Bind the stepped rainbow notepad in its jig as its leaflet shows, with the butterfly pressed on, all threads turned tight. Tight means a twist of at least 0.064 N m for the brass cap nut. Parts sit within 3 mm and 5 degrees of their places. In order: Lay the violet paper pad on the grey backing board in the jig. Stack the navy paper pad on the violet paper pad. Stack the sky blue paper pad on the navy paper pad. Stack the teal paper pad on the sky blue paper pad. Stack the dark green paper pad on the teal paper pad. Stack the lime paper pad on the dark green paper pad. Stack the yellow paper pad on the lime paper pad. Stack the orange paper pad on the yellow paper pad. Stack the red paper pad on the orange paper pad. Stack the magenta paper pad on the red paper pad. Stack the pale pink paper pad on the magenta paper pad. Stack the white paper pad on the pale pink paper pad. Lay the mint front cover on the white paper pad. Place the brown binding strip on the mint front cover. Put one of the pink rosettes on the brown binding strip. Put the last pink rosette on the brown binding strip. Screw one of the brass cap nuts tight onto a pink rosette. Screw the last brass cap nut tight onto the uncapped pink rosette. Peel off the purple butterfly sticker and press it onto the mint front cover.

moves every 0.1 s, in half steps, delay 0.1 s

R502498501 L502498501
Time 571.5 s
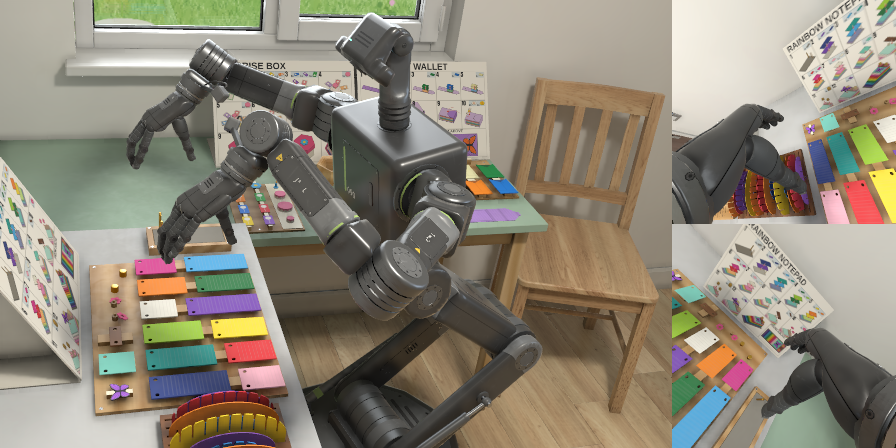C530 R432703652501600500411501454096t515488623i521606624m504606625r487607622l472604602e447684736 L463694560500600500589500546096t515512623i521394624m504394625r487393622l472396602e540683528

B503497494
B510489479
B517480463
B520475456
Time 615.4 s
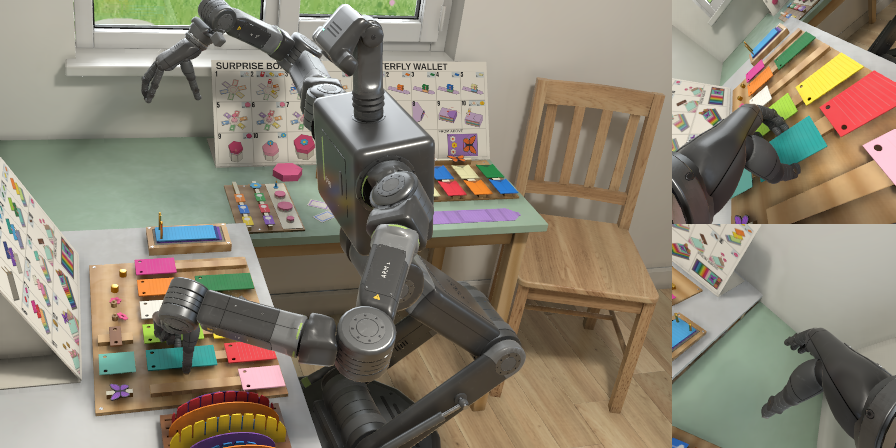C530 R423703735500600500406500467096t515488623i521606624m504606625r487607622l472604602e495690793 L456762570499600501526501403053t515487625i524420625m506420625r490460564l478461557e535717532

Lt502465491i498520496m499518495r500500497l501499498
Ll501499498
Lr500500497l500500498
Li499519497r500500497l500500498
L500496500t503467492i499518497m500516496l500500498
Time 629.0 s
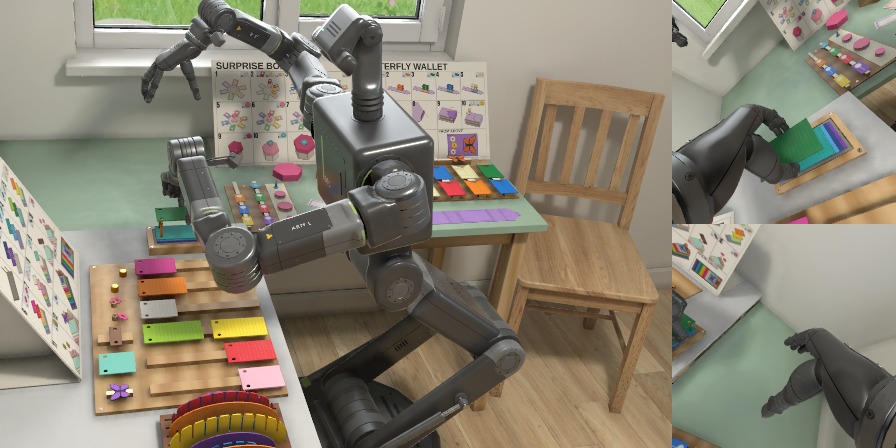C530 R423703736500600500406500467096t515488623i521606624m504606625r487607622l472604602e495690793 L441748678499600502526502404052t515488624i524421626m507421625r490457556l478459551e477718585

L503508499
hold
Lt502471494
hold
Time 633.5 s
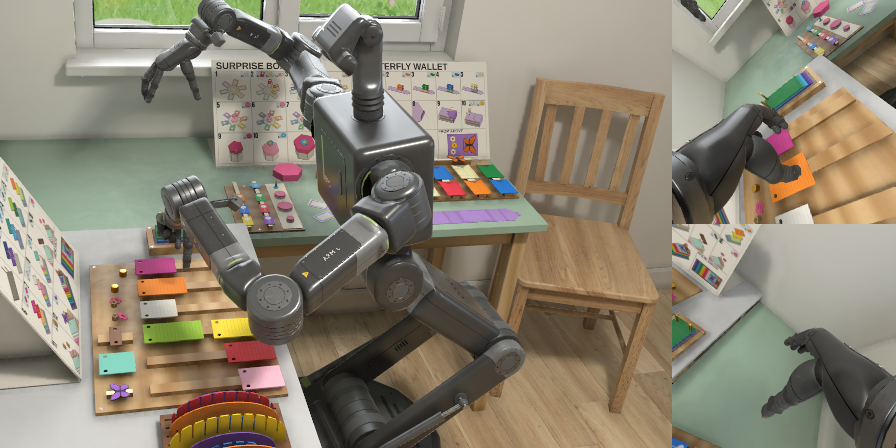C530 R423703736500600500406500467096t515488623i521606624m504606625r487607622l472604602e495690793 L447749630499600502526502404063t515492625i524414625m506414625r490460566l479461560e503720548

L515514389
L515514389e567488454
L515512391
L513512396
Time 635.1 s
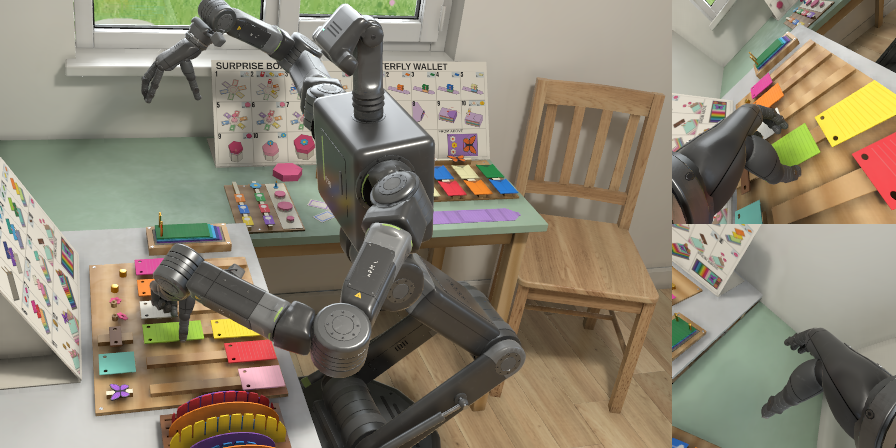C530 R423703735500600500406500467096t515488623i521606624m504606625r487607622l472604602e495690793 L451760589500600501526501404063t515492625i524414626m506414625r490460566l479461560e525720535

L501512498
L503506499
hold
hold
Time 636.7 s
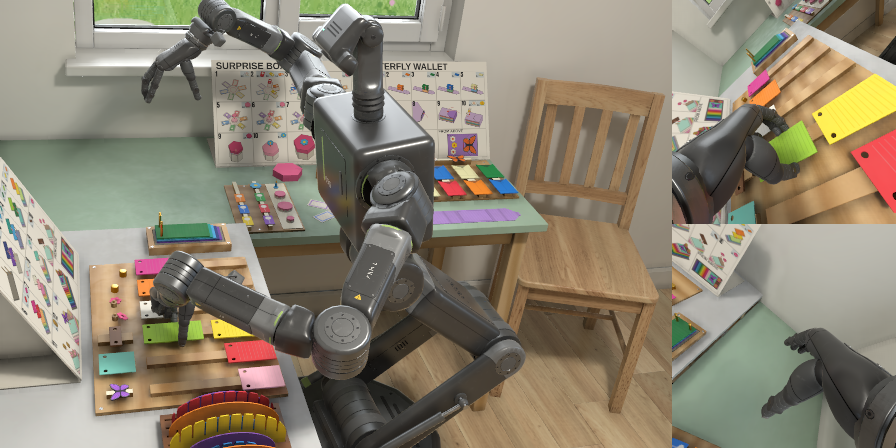C530 R423703736500600500406500467096t515488623i521606624m504606625r487607622l472604602e495690793 L452762589500600501526501404052t515488624i524421625m506421625r490460562l479460556e526721535

Li499518497m500516496r500500497l500500498
Lt503467493i499516497m500514496l500500498
L502490501t503470494i499515498m500513497r500499497l500499498
L502472501t503472495i498514498m499512497l500499498
L497462520t503473495
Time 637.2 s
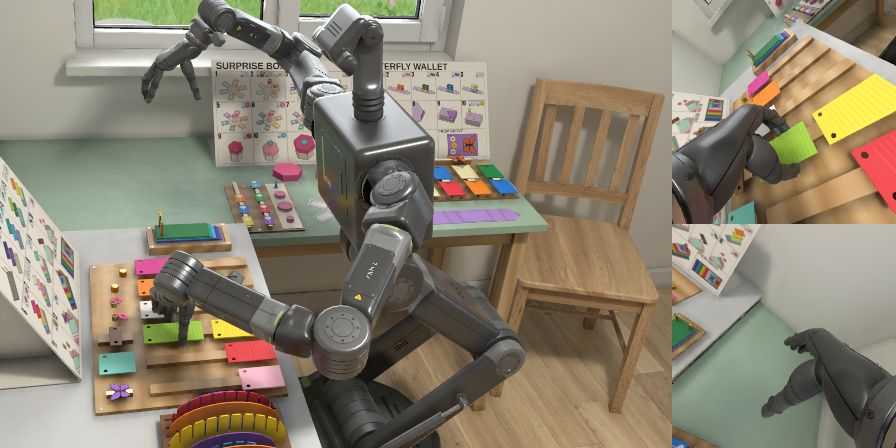C530 R423703735500600500406500467096t515488623i521606624m504606625r487607622l472604602e495690793 L452760589500600501526501404052t515489624i524421626m506421625r491459558l479459552e525720535

L494464553i499513498m500511497r499499499l500499499e468488508
L492470584t502473495l500499499
L489476598t501471495i499515498m500512497r499499499
L488480606500500500500t502469494m499513497r500498499
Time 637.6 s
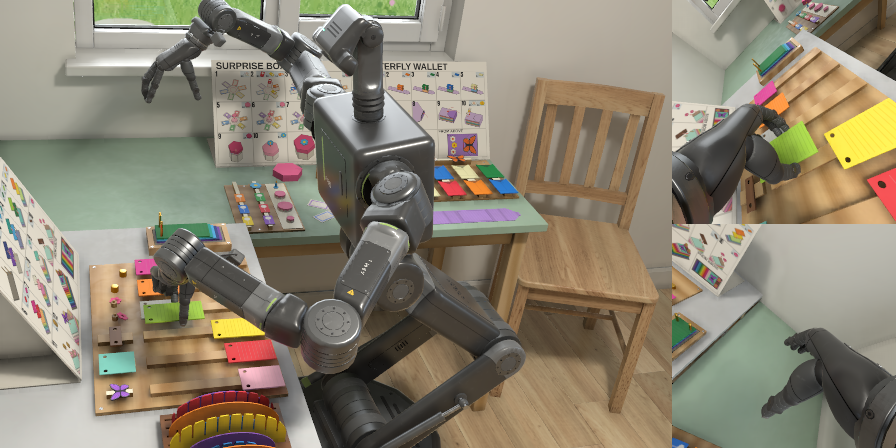C530 R423703736500600500406500467096t515488623i521606624m504606625r487607622l472604602e495690793 L450754602500600501526501404052t516488624i524421626m507421625r490459557l478458551e517719538

L490480607
L491480605t502470494i499516497
L489480604
L489480604
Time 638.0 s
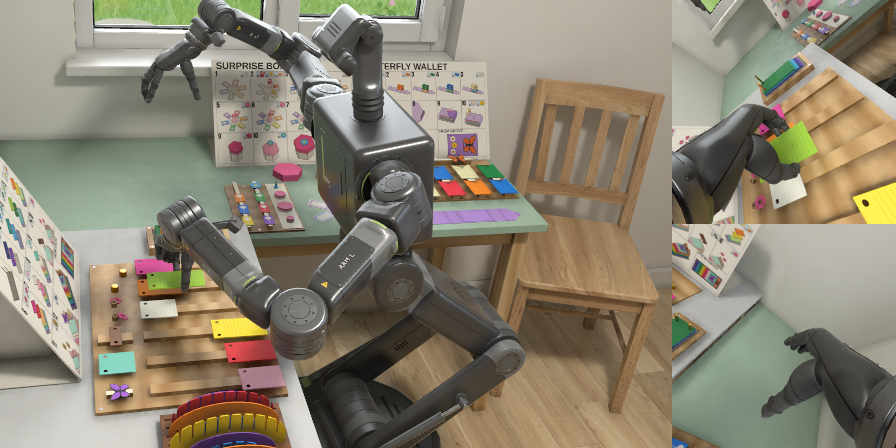C530 R423703736500600500406500467096t515488623i521606624m504606625r487607622l472604602e495690793 L447750627500600501526501404052t515488624i524421626m506421625r490457556l478458551e502720548

L489480604e435490560
L491480605
L490480602t502471495i498515498
L489484604
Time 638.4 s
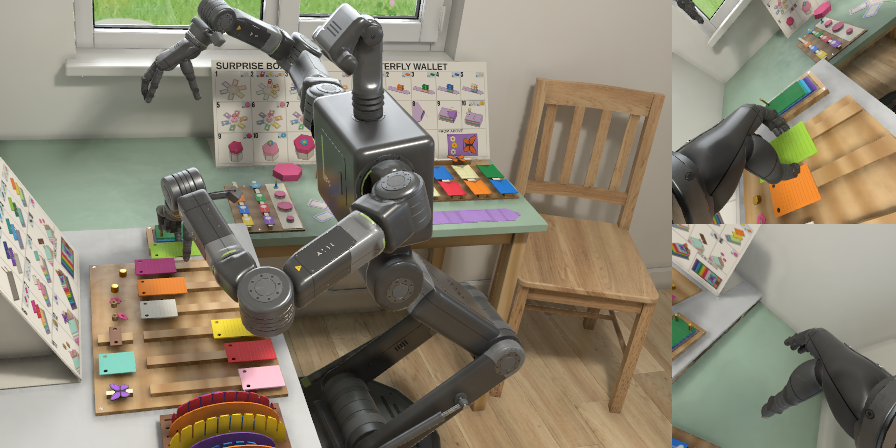C530 R423703736500600500406500467096t515488623i521606624m504606625r487607622l472604602e495690793 L444746649500600501526501404052t515488624i524421626m506421625r490457556l478458551e489718562

L489486604
L492490603
L492496597
L494502578
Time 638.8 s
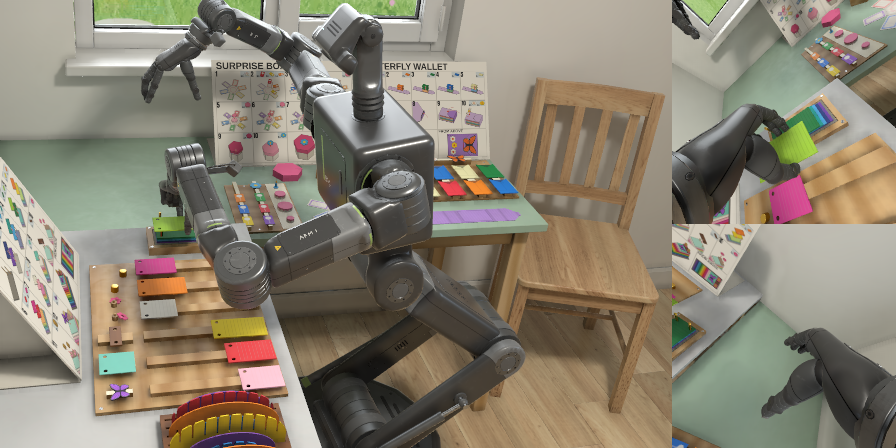C530 R423703736500600500406500467096t515488623i521606624m504606625r487607622l472604602e495690793 L442745671500600501526501404052t515488624i524421626m506421625r490457556l478458551e479717579

L496510549t502470494i499516497
L498512523
L502508507
hold
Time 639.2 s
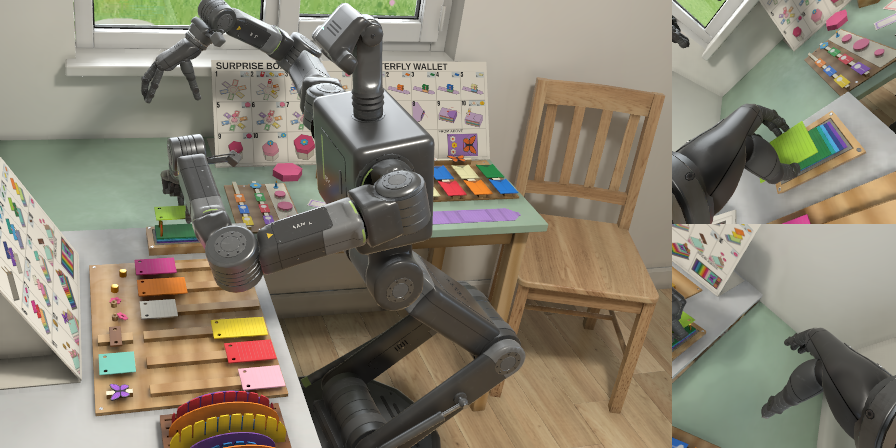C530 R423703736500600500406500467096t515488623i521606624m504606625r487607622l472604602e495690793 L441747678500600501526501404052t515488624i524421626m506421625r490457556l478458551e477717585

L503500499
hold
hold
hold
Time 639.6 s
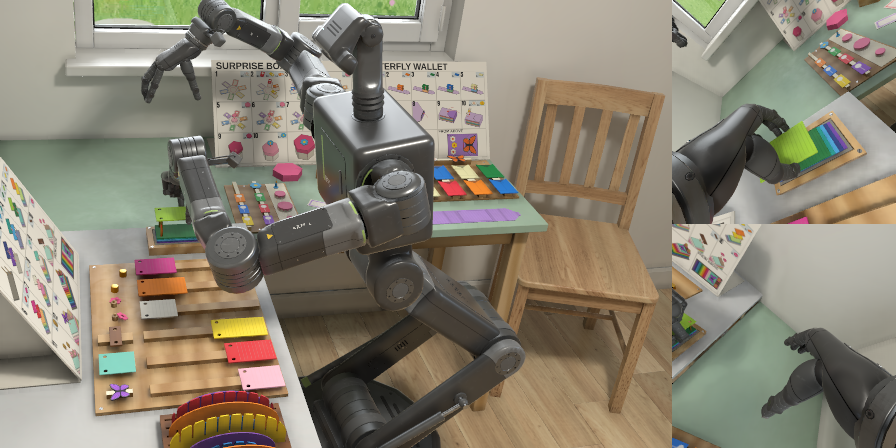C530 R423703736500600500406500467096t515488623i521606624m504606625r487607622l472604602e495690793 L441747678500600501526501404052t515488624i524421626m506421625r490457556l478458551e477718585

L503500499
L503504499
L503508499
L503512499
hold
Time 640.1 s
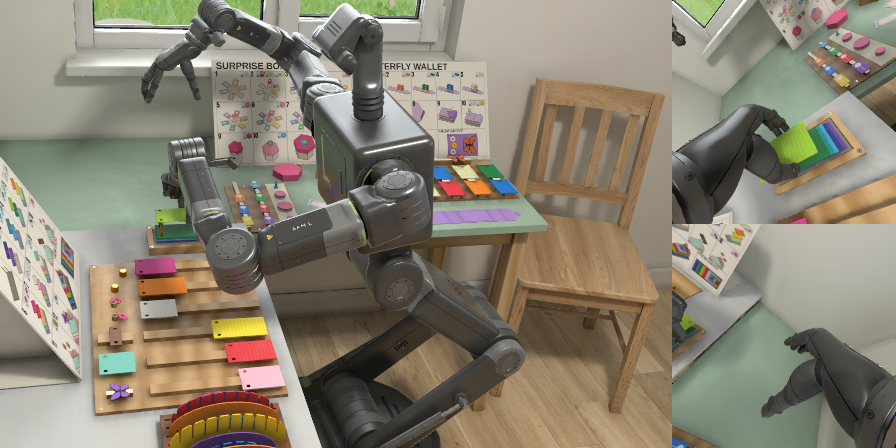C530 R423703736500600500406500467096t515488623i521606624m504606625r487607622l472604602e495690793 L441749678500600501526501404052t515488624i524421626m506421625r490457556l478458551e477719585

hold
hold
hold
L502506501e497496501
L504512501
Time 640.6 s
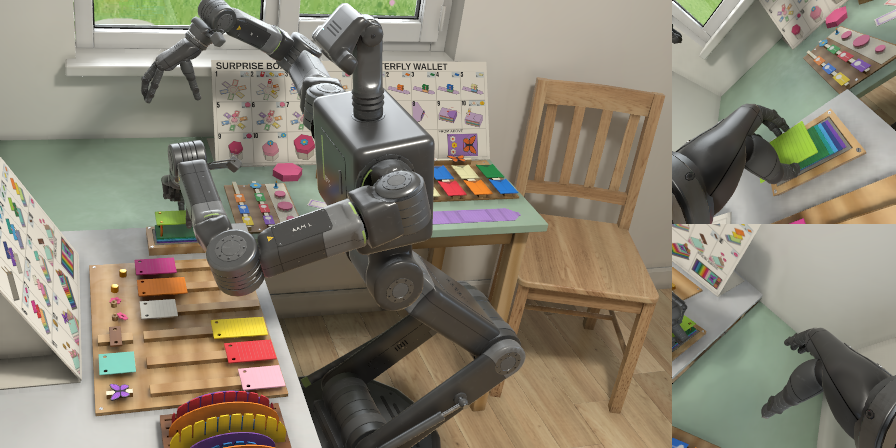C530 R423703736500600500406500467096t515488623i521606624m504606625r487607622l472604602e495690793 L441750679500600501526501404052t515488624i524421626m506421625r490457556l478458551e477719585

L503510499
L499504496
hold
L501498496
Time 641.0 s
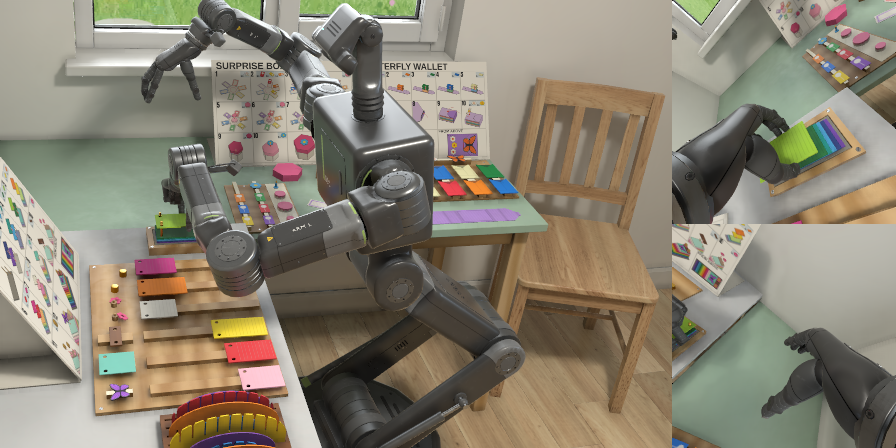C530 R423703736500600500406500467096t515488623i521606624m504606625r487607622l472604602e495690793 L441752678500600501526501404052t515488624i524421626m506421625r490457556l478458551e478719585

Lt501470494m500514496
hold
hold
L503510499
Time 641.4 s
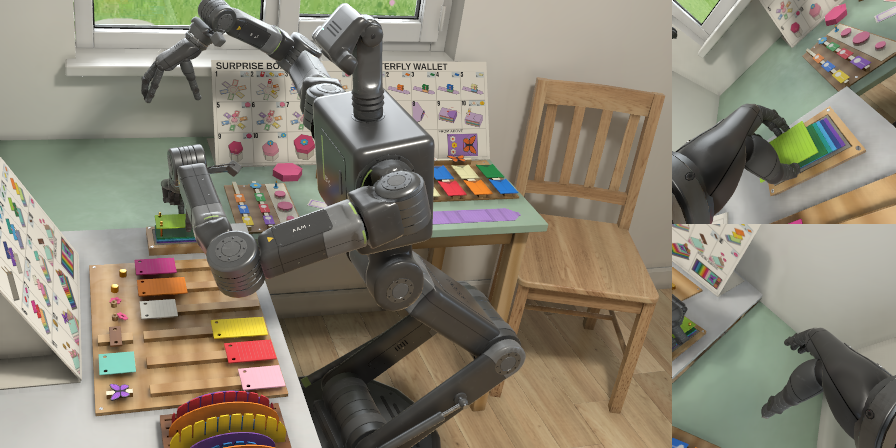C530 R423703736500600500406500467096t515488623i521606624m504606625r487607622l472604602e495690793 L441752678500600501526501404052t515488624i524421626m506421625r490457556l478458551e478719585

L502522501
L502528501
L502524501t501477497i499512499m500510498
L503514499t500492500i500504500m500503500
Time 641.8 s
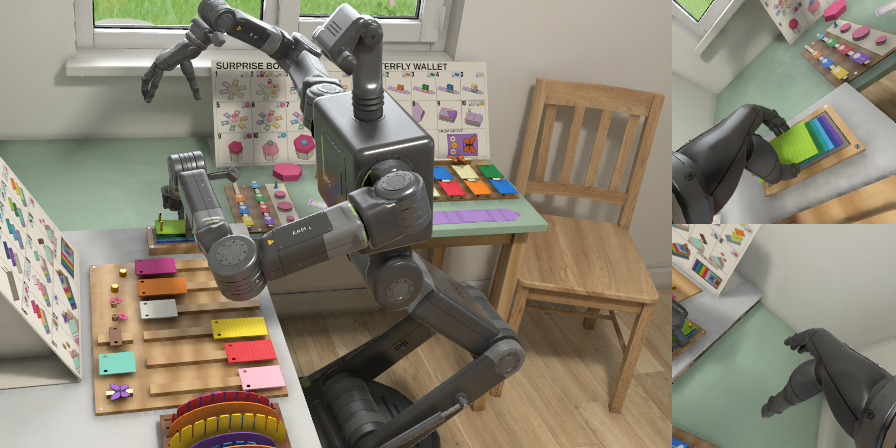C530 R423703736500600500406500467096t515488623i521606624m504606625r487607622l472604602e495690793 L441758678500600501526501404053t515489625i524421626m506421625r490457556l478458551e479722585

Lt500501500i500499500m500499500
Lt500501500i500499500m500499500
Lt500501500i500498500m500498500
Lt500502500i500498500m500498500
Lt500504500i500494500m500494500r500501501l500501501
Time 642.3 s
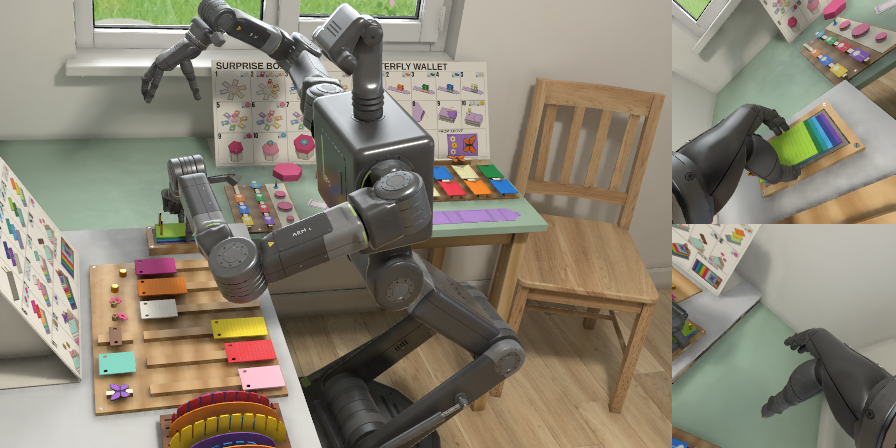C530 R423703736500600500406500467096t515488623i521606624m504606625r487607622l472604602e495690793 L441758678500600501526501404059t515492625i524419626m507418625r490457556l478458551e479723585

Lt500505500i500493500m500494500r500500503l500500503
Lt500502500r500501504l501502505
Lr500502507l500501503
Lr500501504l501502505
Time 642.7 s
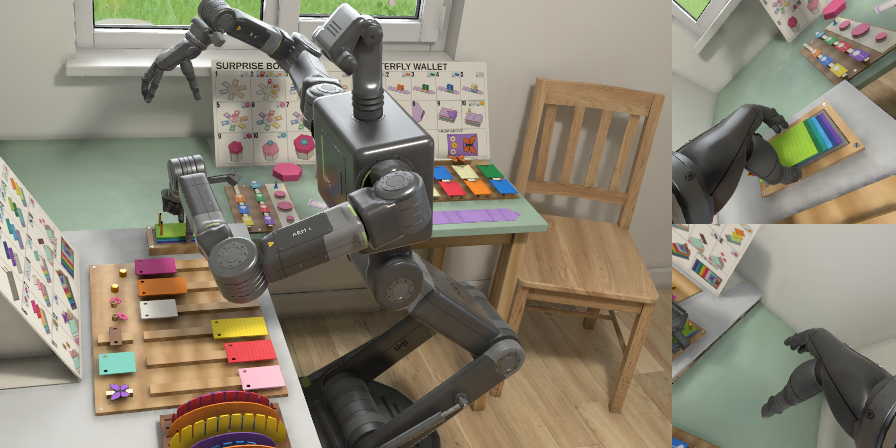C530 R423703736500600500406500467096t515488623i521606624m504606625r487607622l472604602e495690793 L441758678500600501526501404067t515495625i524412626m507413625r490459562l478460555e479723585

Lr500499503
Lr500500502l501501503
Lr500501503l500500502
hold
hold
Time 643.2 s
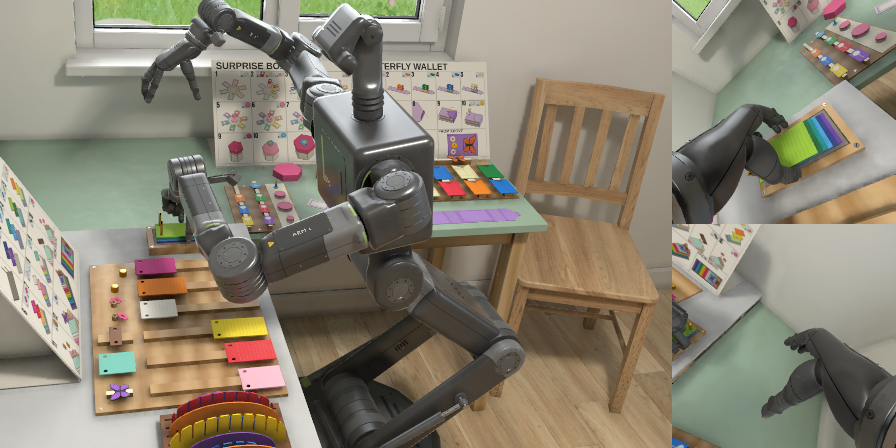C530 R423703736500600500406500467096t515488623i521606624m504606625r487607622l472604602e495690793 L441758678500600501526501404067t515495625i524412626m507413625r490460566l479461559e479723585

L503478499
L503458497
L510438482
L522434461t500498500i499501500m500502500
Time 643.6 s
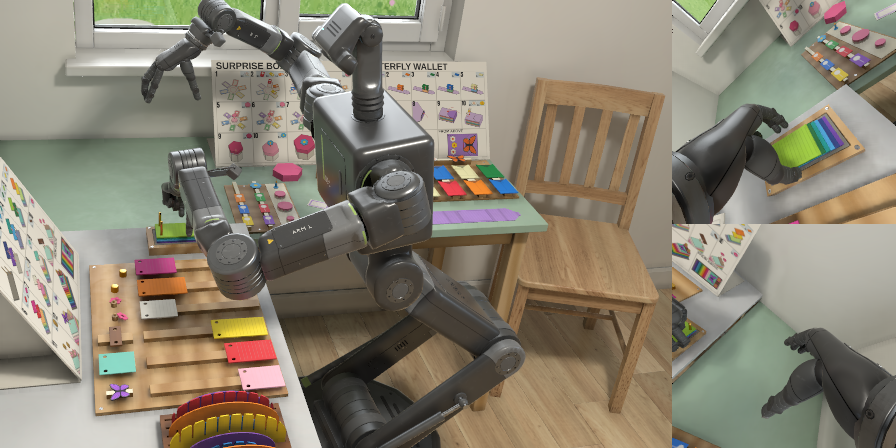C530 R423703736500600500406500467096t515488623i521606624m504606625r487607622l472604602e495690793 L442750677500600501526501404067t515495625i524412626m507413625r490460566l478461560e478719583

L536456432t501497500i499500500
L549484409t501486500i499506500m500507499r500500498l501500498
L555504398500502500500t500498500i500502500m500501500r500500501l501500500
L555510398t500489499i500505499m500505499r500500499l500500499e561508409
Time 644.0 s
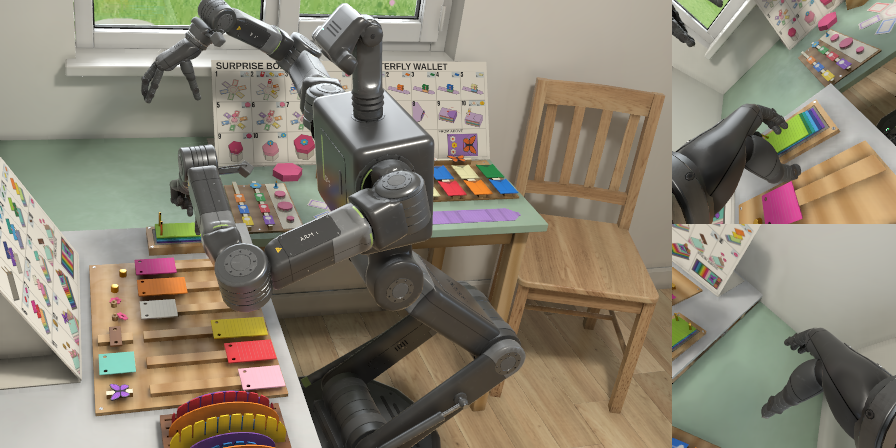C530 R423703735500600500406500467096t515488623i521606624m504606625r487607622l472604602e495690793 L451745660499600501526502403054t515486625i523416626m507417625r490460565l479461559e486719567

L552514400t500506500i501499500m500497501r500500501l500500501e569506412
L554514400t500505500m500498500e576506414
L555514398i500498500e585504420
L554514400501502498500e592500424
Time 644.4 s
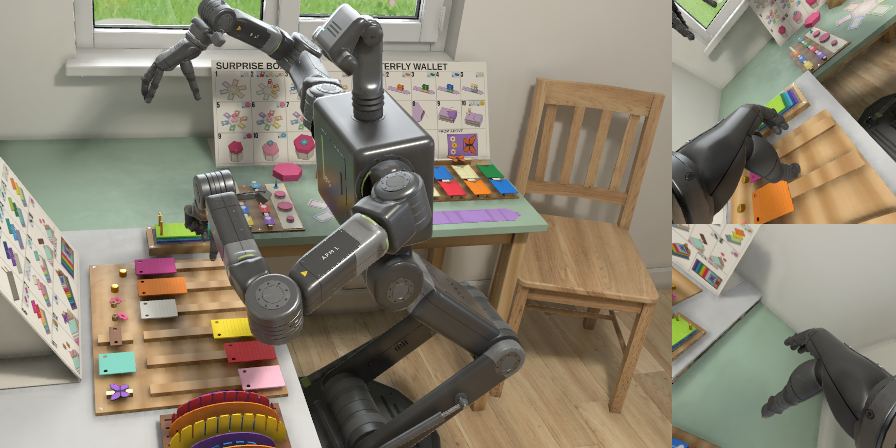C530 R423703736500600500406500467096t515488623i521606624m504606625r487607622l472604602e495690793 L462748639499600501526502403061t515491625i524415626m507415625r490460566l479461560e502720549

L552514400
L554516400
L555514398
L552514400499502497500
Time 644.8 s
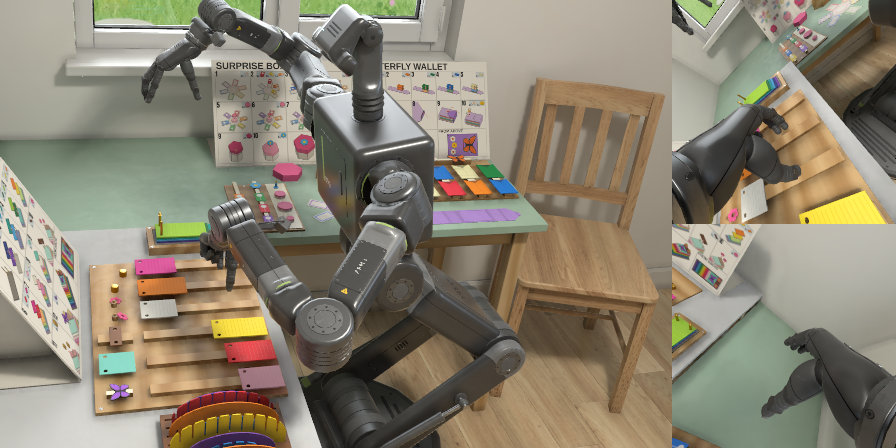C530 R423703736500600500406500467096t515488623i521606624m504606625r487607622l472604602e495690793 L473752618499600502525502403061t515491625i523415625m507415625r490460566l479461560e525718535

L551512403
L546512410
L537510430
L525506454
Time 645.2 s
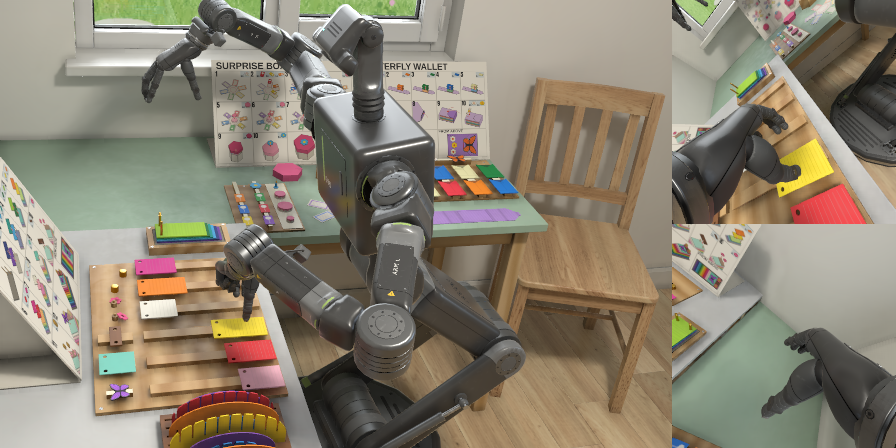C530 R423703735500600500406500467096t515488623i521606624m504606625r487607622l472604602e495690793 L482754600499600502524502403061t515491625i523415625m507415625r490460566l479461560e546712528

L510504478
L503500492
hold
hold
hold
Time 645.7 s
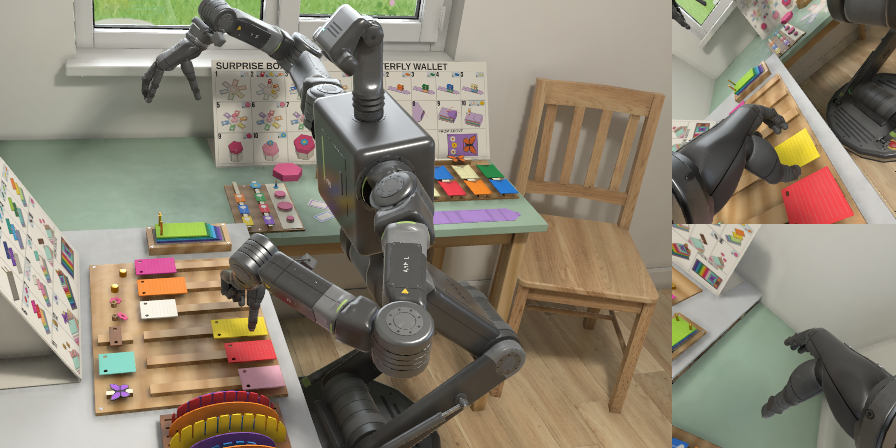C530 R423703736500600500406500467096t515488623i521606624m504606625r487607622l472604602e495690793 L484754597500600501524501403061t515491625i523415625m507415625r490460566l479461560e549711528

L499516497
L498530499
L500530500
L500522500
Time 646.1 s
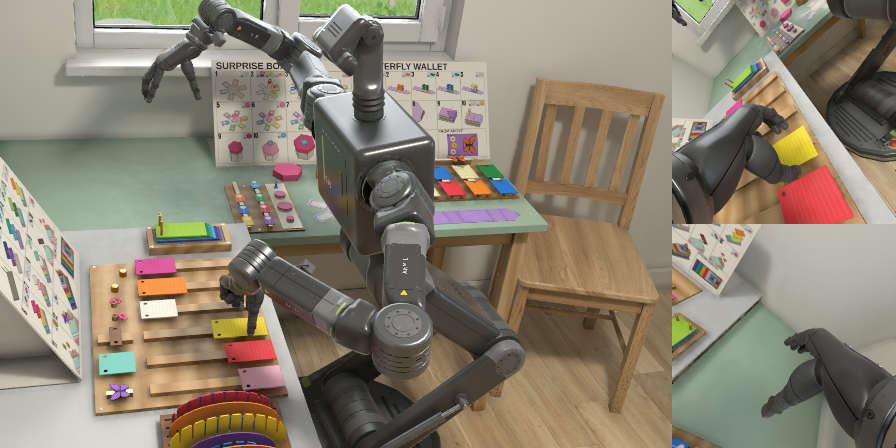C530 R423703735500600500406500467096t515488623i521606624m504606625r487607622l472604602e495690793 L483760597500600501524501403061t515491625i523415625m507415625r490460566l479461560e549712528

L501518498
L501514498
hold
hold
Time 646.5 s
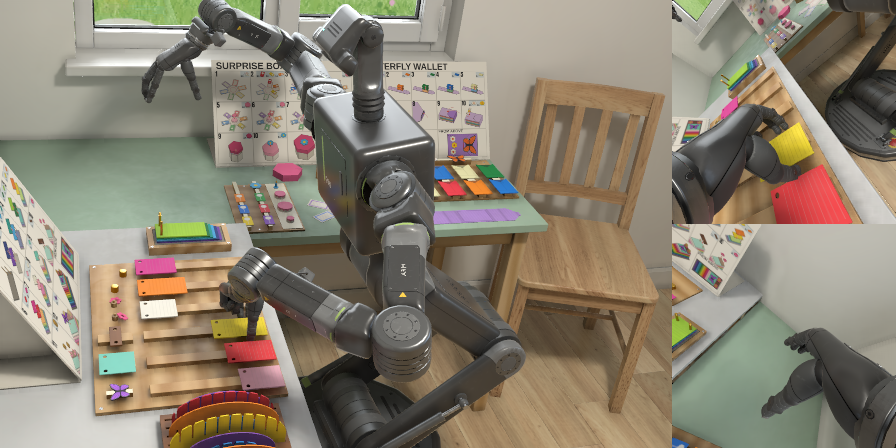C530 R423703735500600500406500467096t515488623i521606624m504606625r487607622l472604602e495690793 L483762597500600501524501403061t515491625i523415625m507415625r490460566l479461560e549713529

Lt500497500i500503500m500503500
Lt500495500i500505500m500505500
Li500505500
Lt500501500i500505500m500505500
Lt500494500i500503500m500503500
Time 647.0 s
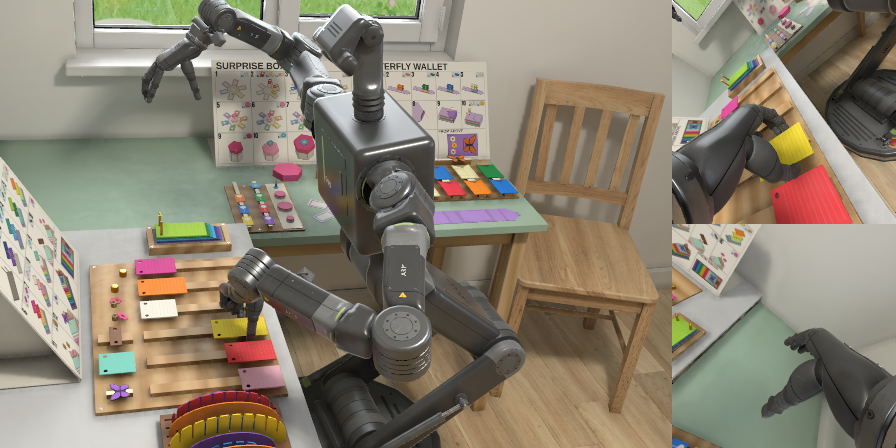C530 R423703736500600500406500467096t515488623i521606624m504606625r487607622l472604602e495690793 L483762597500600501524501403056t515491625i524420625m507420625r490460566l479461560e550713529

Lt501479497i499508499m499508498r500500498l500500498
Lt503465493i499513498m499512497r500500497
Lt503464492i499516498m499515496l501500497
Lt503464491i499519497m500518495r500500497l501499497
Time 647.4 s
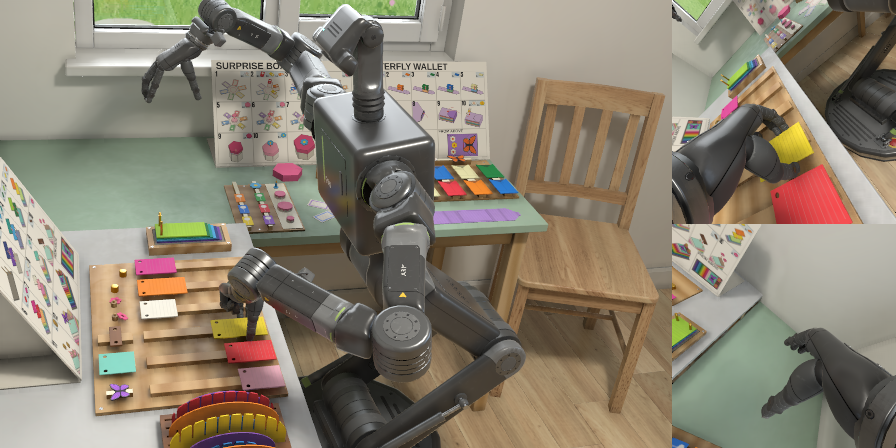C530 R423703736500600500406500467096t515488623i521606624m504606625r487607622l472604602e495690793 L483762597500600501524501403052t515487624i523420625m506420625r490460563l479461558e550713529

Lr500500497
Ll500500498
Lr500500497l500500498
Lt502466492l500500498
Lt502467492i498518497m499517496r500499497l500499498
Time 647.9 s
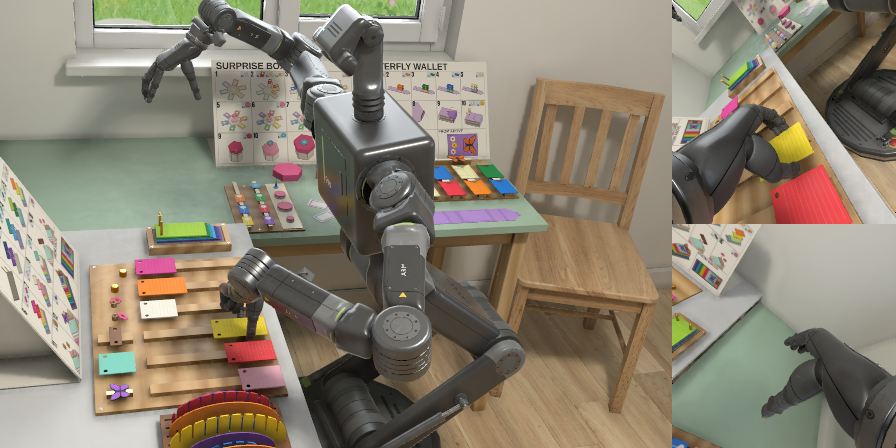C530 R423703736500600500406500467096t515488623i521606624m504606625r487607622l472604602e495690793 L483762597500600501524501403052t515487625i524420625m507420625r490460560l479460554e550713529

L500490500t502470493i498516497m499515496l500499498
L499472502t502472494i499515498m499514497r500499498l500499498
L491462520t502473494i499514498r499499498e475492500
L474464550l500499499
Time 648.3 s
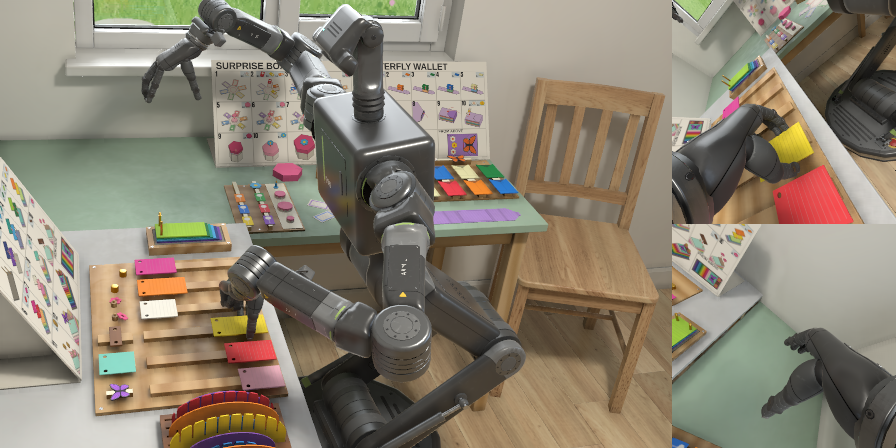C530 R423703735500600500406500467096t515488623i521606624m504606625r487607622l472604602e495690793 L483758599500600501524501403052t515487625i524420625m506420625r490459557l478459552e548712528

L459472575r499499499
L452478589t502471494i499515498r500498499
L450480595t502469493i499516497m500515496
L452480595
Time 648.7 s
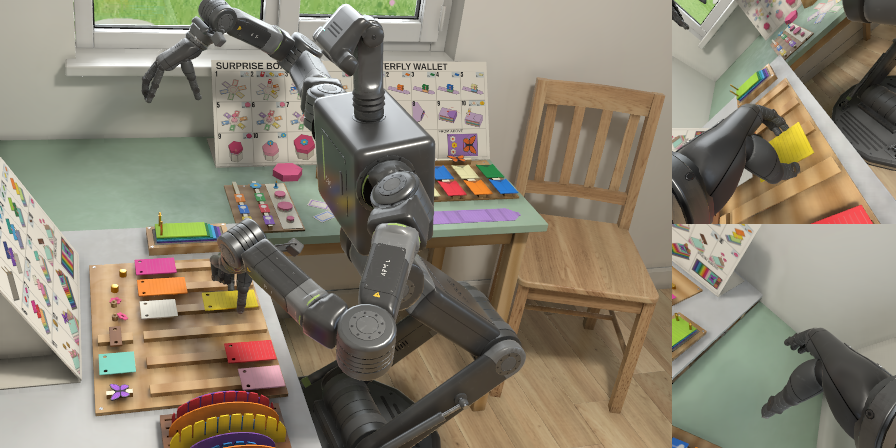C530 R423703736500600500406500467096t515488623i521606624m504606625r487607622l472604602e495690793 L473753617500600501524501403052t515487624i524420625m506420625r490457556l478458551e526718534

L452480595499498502500
L452480595e396504561
L451480593e403498566
L451480591e412496571
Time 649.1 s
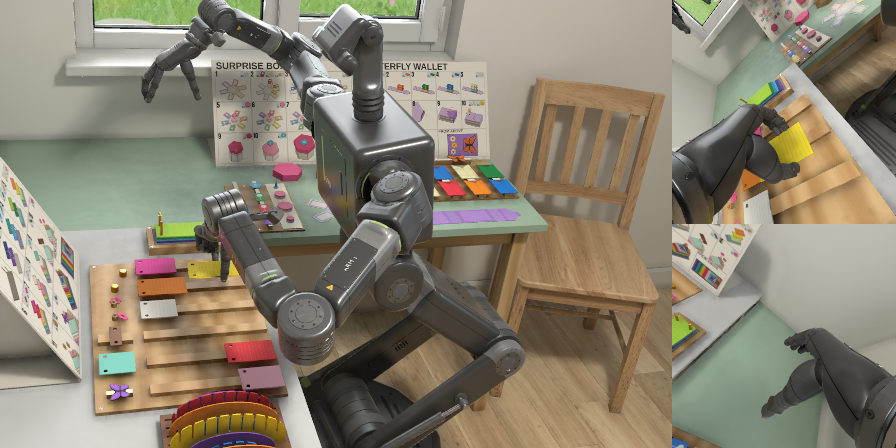C530 R423703736500600500406500467096t515488623i521606624m504606625r487607622l472604602e495690793 L462749637500600501525501403052t515487624i524420625m506420625r490457556l478458551e504720547

L452480594502498501500e418496577
L452480594e424492579
L452484594e430490584
L452486594e437488588
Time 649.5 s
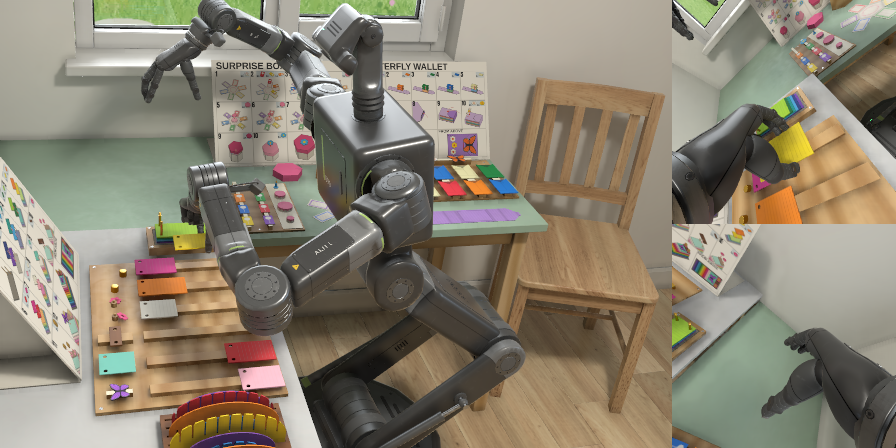C530 R423703736500600500406500467096t515488623i521606624m504606625r487607622l472604602e495690793 L452746657501600501526501403052t515487624i524420625m506420625r490457556l478458551e487718565

L453490592e447488590
L454496588e457490587
L463502570
L477510543
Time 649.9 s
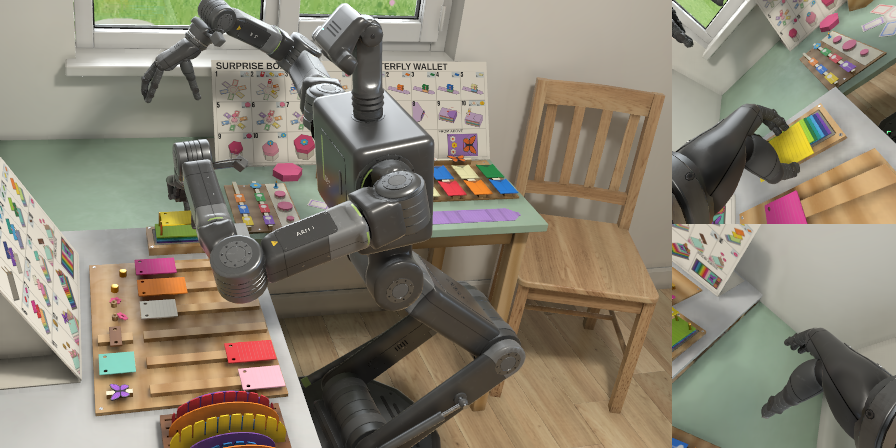C530 R423703736500600500406500467096t515488623i521606624m504606625r487607622l472604602e495690793 L442745675501600501526501403052t515487624i524420625m506420625r490457556l478458551e477716582

L489514519
L498508506
hold
hold
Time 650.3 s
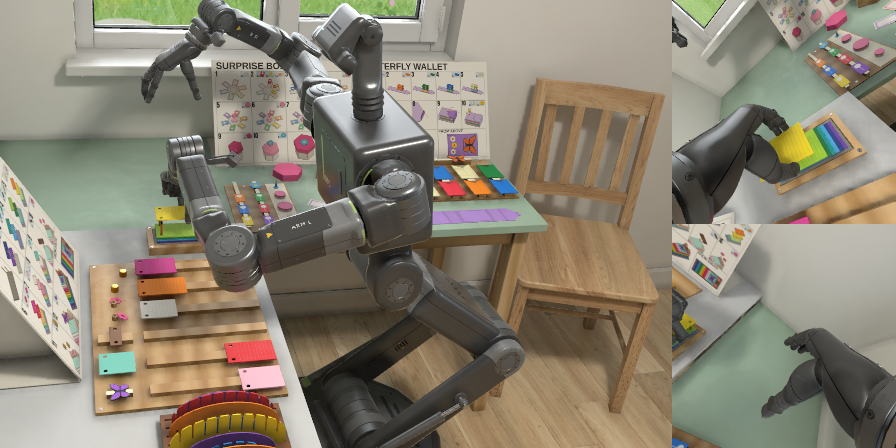C530 R423703735500600500406500467096t515488623i521606624m504606625r487607622l472604602e495690793 L441747678500600501526501403052t515487624i524420625m506420625r490457556l478458551e477717585

L503500499
hold
hold
L503500499
L503502499499498502500
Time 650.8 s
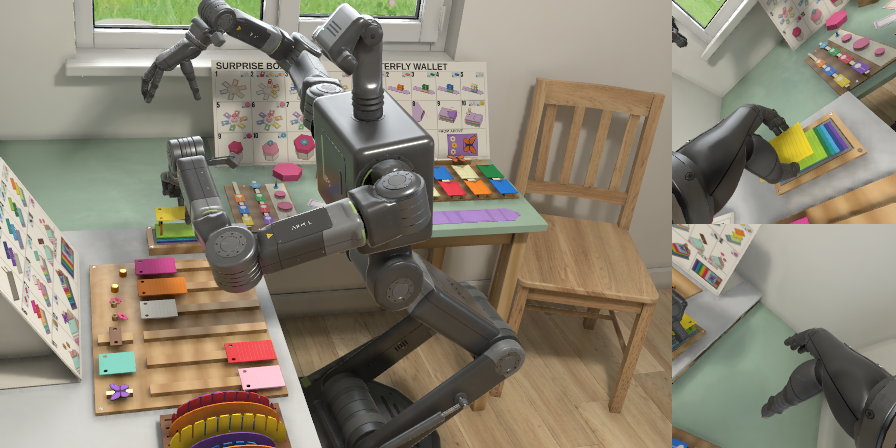C530 R423703736500600500406500467096t515488623i521606624m504606625r487607622l472604602e495690793 L441747678500600501526501403052t515487624i524420625m506420625r490457556l478458551e477717585

L503508499
L503512499
hold
L501502498
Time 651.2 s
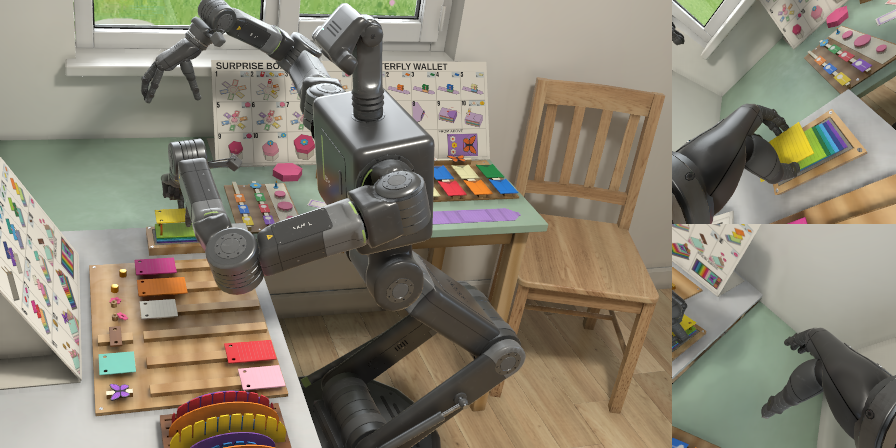C530 R423703736500600500406500467096t515488623i521606624m504606625r487607622l472604602e495690793 L441749678499600501527501404052t515487624i524420625m506420625r490457556l478458551e477718585

hold
hold
hold
L504504499
L504512499
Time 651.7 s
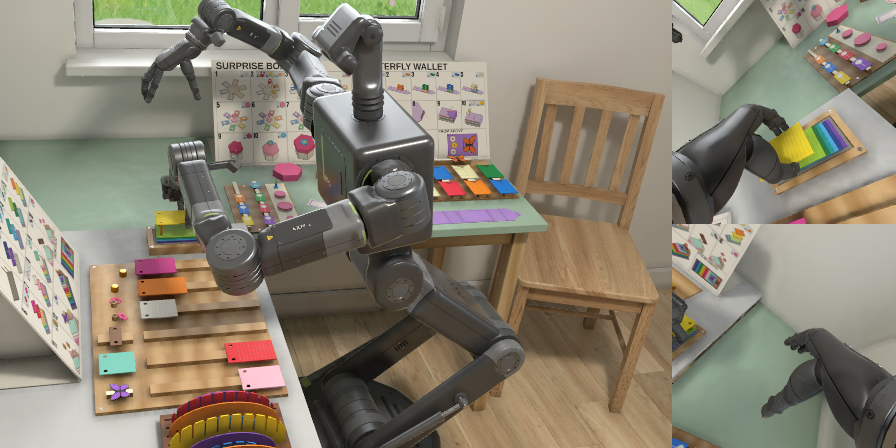C530 R423703736500600500406500467096t515488623i521606624m504606625r487607622l472604602e495690793 L441750678499600501527501404052t515487624i524420625m506420625r490457556l478458551e477719585

L503510497
L499504496
L499500496
hold
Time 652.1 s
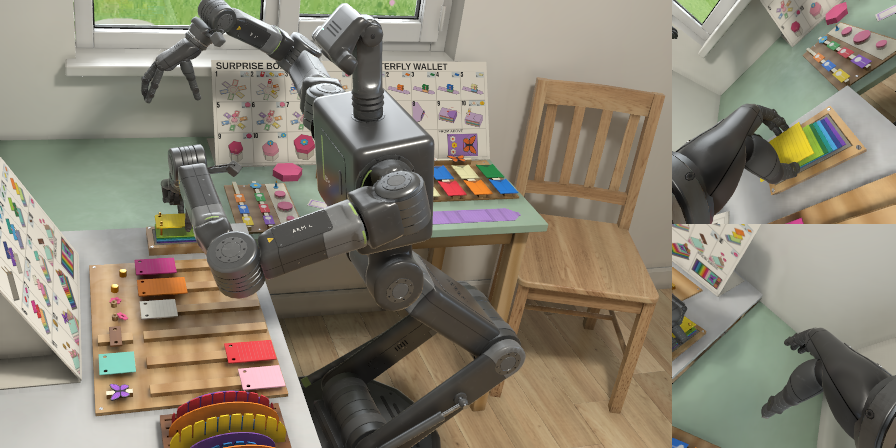C530 R423703736500600500406500467096t515488623i521606624m504606625r487607622l472604602e495690793 L441752678499600501527501404052t515487624i524420625m507420625r490457556l478458551e478720584

hold
L503508499
L503520499
L503524499
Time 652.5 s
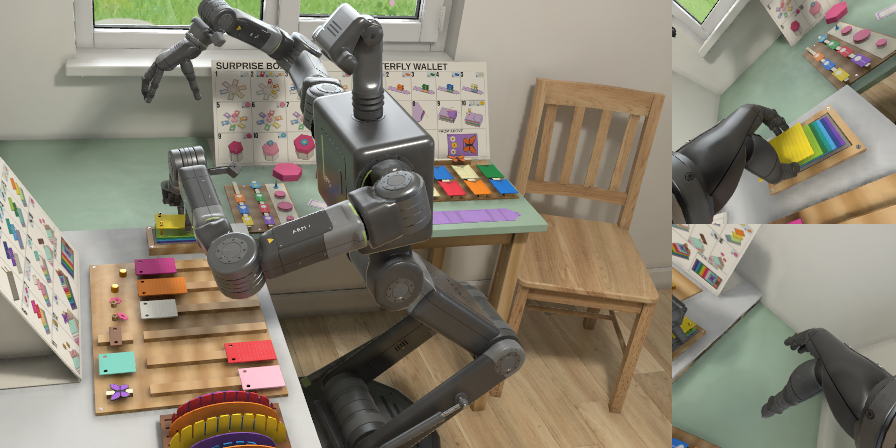C530 R423703736500600500406500467096t515488623i521606624m504606625r487607622l472604602e495690793 L441755678499600501527501404052t515487624i524420625m507420625r490457556l478458551e478721584

L503520499t502477496i499512499m500511498
L503512499t501492500i500504500m500504500
Lt500501500i500499500m500499500
Lt500501500i500499500m500499500
